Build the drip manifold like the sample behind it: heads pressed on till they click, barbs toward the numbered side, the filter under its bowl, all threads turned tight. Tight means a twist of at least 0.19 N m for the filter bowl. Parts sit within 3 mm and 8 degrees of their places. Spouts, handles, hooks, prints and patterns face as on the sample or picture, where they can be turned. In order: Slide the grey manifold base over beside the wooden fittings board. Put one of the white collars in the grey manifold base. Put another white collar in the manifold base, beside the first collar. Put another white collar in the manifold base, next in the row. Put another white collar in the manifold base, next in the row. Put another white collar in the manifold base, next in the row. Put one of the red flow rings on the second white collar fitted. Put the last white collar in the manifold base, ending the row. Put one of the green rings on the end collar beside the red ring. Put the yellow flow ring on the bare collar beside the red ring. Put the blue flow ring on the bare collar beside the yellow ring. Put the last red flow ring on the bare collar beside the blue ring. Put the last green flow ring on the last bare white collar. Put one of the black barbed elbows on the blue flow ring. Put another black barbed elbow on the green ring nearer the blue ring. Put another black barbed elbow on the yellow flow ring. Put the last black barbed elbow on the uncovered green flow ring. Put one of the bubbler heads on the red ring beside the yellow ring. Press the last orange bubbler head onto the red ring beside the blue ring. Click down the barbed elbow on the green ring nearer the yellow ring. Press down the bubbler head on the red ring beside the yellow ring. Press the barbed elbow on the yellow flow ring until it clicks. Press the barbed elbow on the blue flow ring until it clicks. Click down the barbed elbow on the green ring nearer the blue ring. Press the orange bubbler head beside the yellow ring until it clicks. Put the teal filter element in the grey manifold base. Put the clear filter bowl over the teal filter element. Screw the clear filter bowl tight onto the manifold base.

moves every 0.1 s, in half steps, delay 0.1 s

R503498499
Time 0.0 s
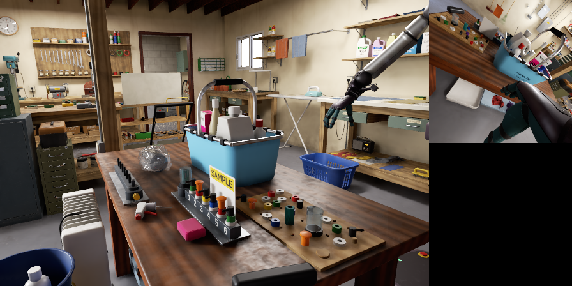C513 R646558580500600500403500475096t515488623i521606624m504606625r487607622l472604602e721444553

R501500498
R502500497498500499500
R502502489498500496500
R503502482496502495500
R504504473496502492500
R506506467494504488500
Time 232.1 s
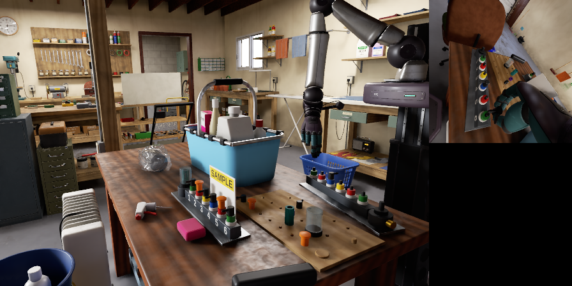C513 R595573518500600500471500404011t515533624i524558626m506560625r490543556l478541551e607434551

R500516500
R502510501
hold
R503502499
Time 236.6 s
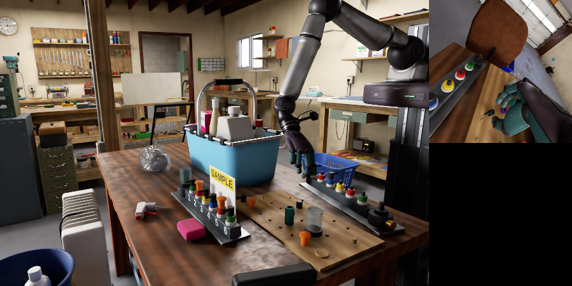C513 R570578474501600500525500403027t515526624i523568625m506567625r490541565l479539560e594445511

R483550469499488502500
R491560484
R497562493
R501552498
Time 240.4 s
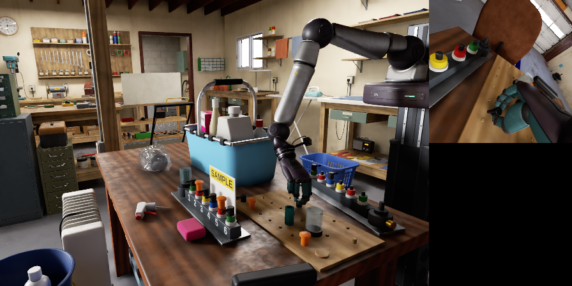C513 R567598468500600500533500405013t515531624i524559625m506559625r490541565l479539558e588466505

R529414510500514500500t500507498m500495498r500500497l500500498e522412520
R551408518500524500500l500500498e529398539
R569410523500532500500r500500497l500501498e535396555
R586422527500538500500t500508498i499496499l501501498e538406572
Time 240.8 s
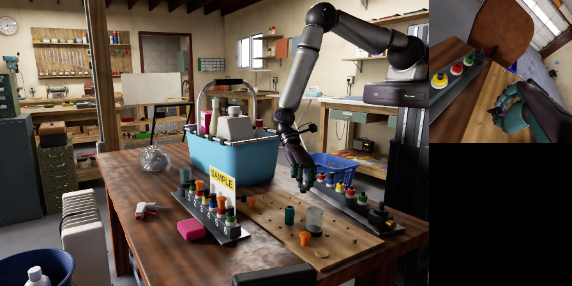C513 R570587469500600500528500404013t515531624i523559625m507558625r490541561l479539555e592452508

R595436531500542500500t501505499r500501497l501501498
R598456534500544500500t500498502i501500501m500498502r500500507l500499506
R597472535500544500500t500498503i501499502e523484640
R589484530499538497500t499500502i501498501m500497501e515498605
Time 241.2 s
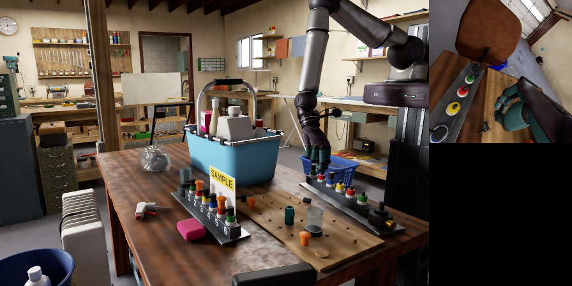C513 R586573474499600500502500400001t516539623i523555624m506553624r490541560l479540554e598438523

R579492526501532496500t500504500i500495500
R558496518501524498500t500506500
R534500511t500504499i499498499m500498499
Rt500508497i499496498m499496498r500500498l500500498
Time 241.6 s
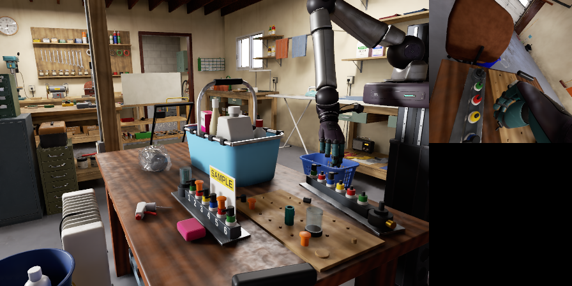C513 R599571478500600499483500401000t515539624i524552626m506551625r490541566l479539560e600436534

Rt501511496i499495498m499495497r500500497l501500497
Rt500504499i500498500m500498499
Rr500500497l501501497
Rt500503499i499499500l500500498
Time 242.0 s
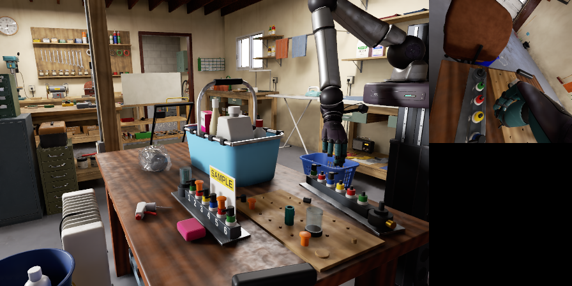C513 R601572479500600500479500402000t515542624i524551625m506550625r490540563l479539557e600436532

Rt500495501i501509502m499495496l500500499
Rt500478504i500528504m498488481r500500501
Rt499466503i495545501m499488464r500500502l500500502
Rt500462499i492541497m500497461r499500503
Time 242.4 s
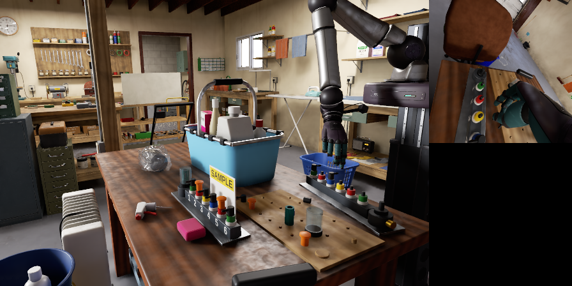C513 R601571479500600500479500402013t515528628i524571629m505540611r491540562l479539555e600436532

Rt501472497i494524495m501505473
Rt501479495i496512496m501505488r500500502l500500502
Rt500488497r500500502
Rm501501498l500500502
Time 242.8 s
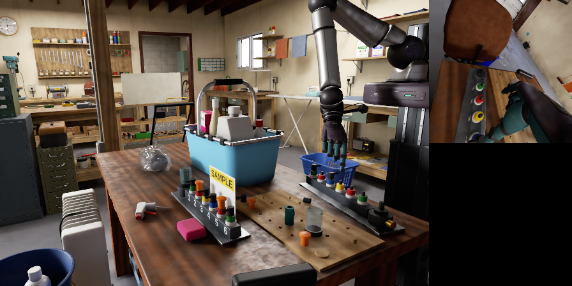C513 R601571479500600500479500402064t516494625i517604625m506542577r490540565l479539558e600436532

hold
hold
Rt500511501i499482502
hold
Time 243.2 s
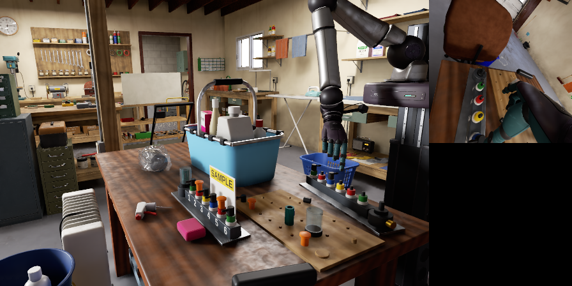C513 R601572479500600500479500402071t515488623i516605624m507543575r490540566l478539560e600436532

R494500501497502498500t500514501i500486501
R487500501496506495500t500512500i500489500
R473500501494512488500t500512500i500489500
R458498500490516483500t500512500i500490500
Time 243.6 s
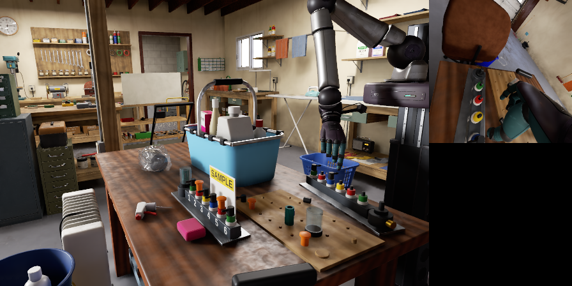C513 R600572479502600499477499403042t515506625i515583626m507543575r490540566l478539560e600437535

R443498502486522478500t500511500i500488500e500534570
R433500502485524475500t500510500i500494500e494518515
R430504503486526471500t500509500i500493500e485506465
R430508500486526468500t500499500i500496499e478510444
